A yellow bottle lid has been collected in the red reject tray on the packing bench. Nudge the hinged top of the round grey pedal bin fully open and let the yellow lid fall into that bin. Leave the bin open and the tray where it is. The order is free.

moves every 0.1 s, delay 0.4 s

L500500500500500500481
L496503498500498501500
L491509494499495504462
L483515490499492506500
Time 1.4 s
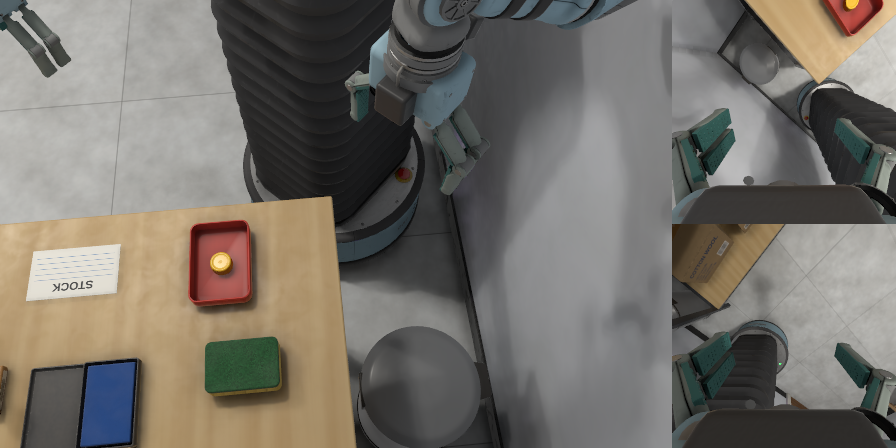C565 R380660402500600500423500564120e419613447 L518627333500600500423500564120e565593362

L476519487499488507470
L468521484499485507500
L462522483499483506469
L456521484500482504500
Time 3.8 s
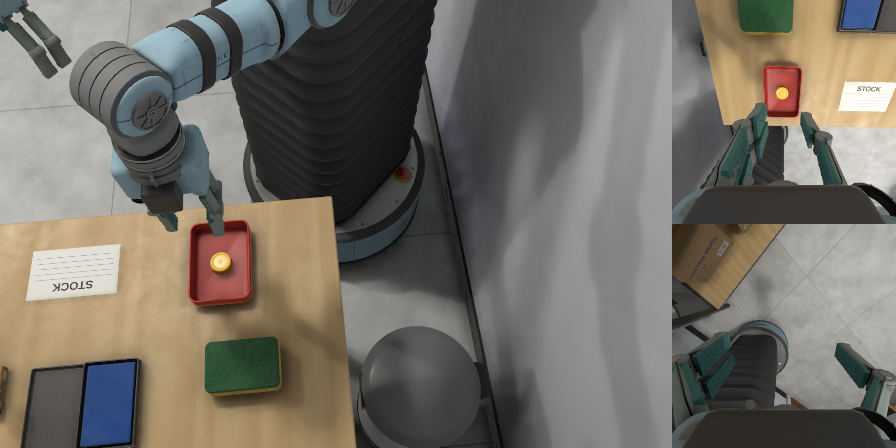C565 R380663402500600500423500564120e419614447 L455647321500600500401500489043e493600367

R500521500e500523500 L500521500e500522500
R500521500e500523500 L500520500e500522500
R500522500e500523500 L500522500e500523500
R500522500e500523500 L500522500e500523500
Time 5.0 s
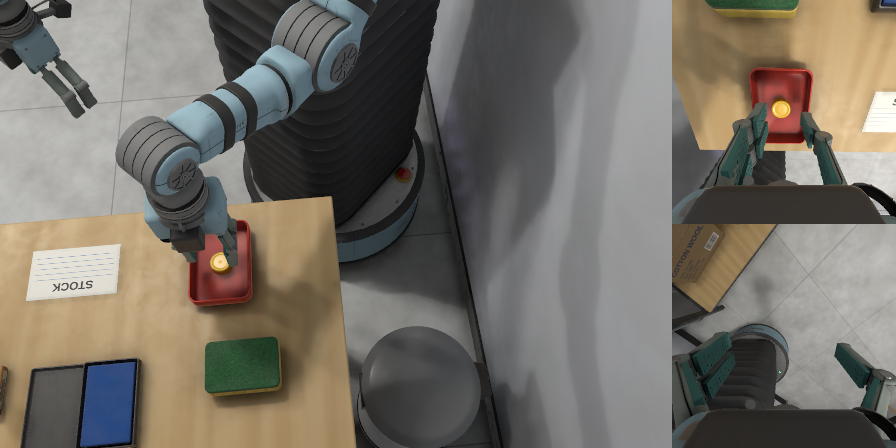C565 R380685402500600500423500564120e419638447 L455669321500600500401500489043e492624367

L504514500500503500500
L504518500
L502517500
L501516500
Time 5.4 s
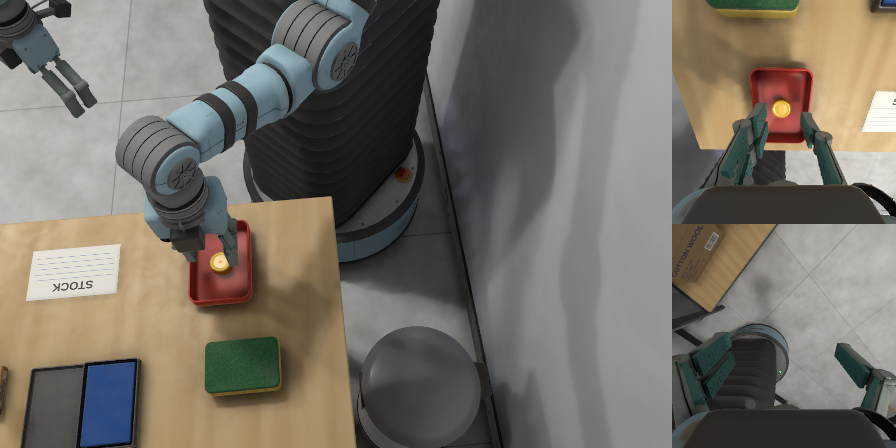C565 R380685402500600500423500564120e419638447 L456670321500600500401500489043e493624367

L500513500
L500508500
hold
hold
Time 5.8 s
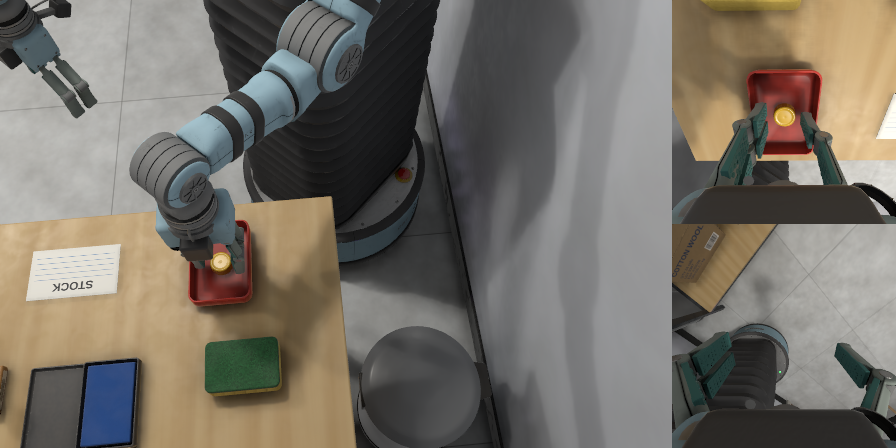C565 R380685402500600500423500564120e419638447 L457677321500600501400500492043e494626367

L500500500499500500460
L500500500499500500460
L500500500500500500460
L500500500500500500466
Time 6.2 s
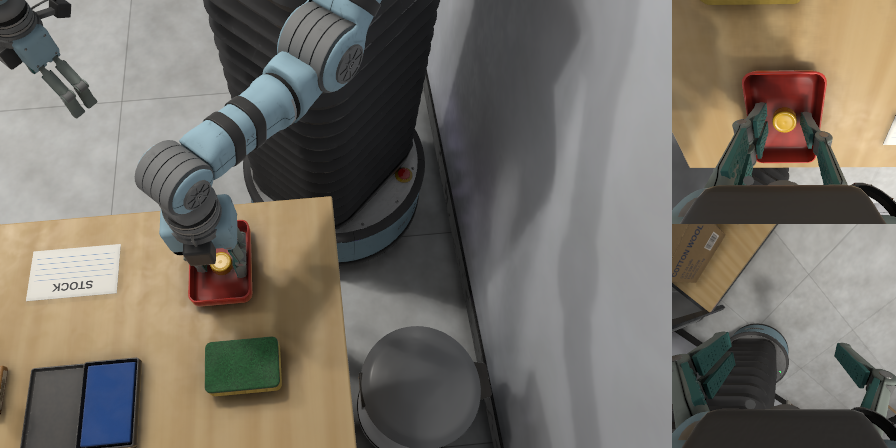C565 R380685402500600500423500564120e419638447 L457679321500600500400500492043e494626367

hold
hold
L499488501
L501475500
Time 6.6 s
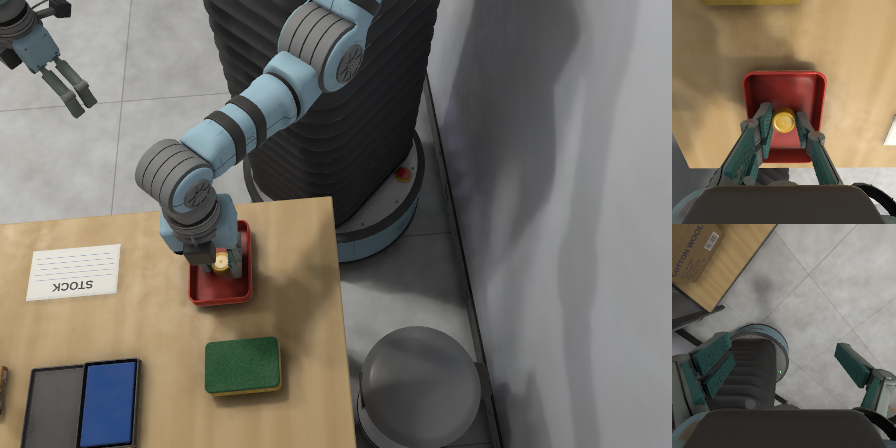C565 R380685402500600500423500564120e419638447 L457679321500600500400500491030e494626368

L512468491499501501500
L526469480498501501500
R501500500 L539475472497501502500
L546483468496501502500
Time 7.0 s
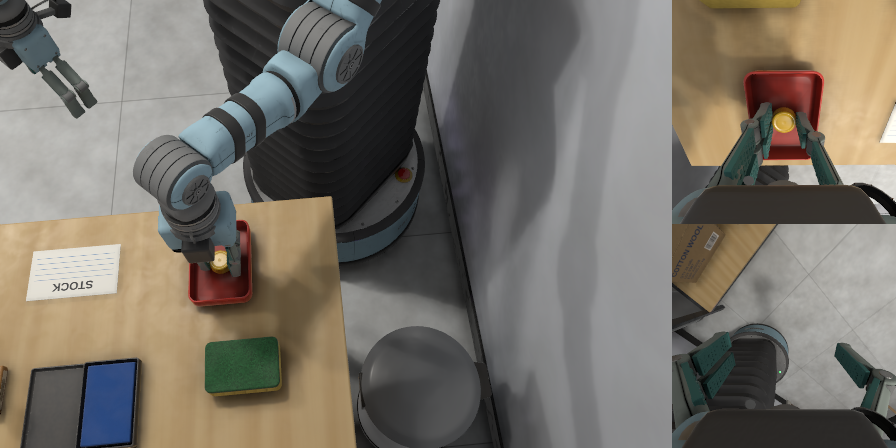C565 R380685402500600500423500564120e419638447 L457675321500600499400500492030e494626368

L549489468495502502500
L550493468493502502500
L551498470492502501500
L552503471492502501500
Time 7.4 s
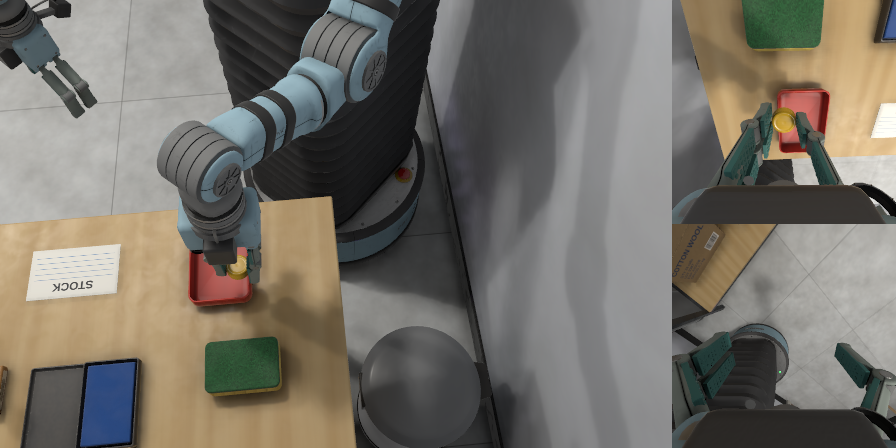C565 R380686402500600500423500564120e419638447 L468665312497600495400496493030e501626363

L552509473492502501500
L550516475492502502500
L549523478491502502500
L548529481490502501500
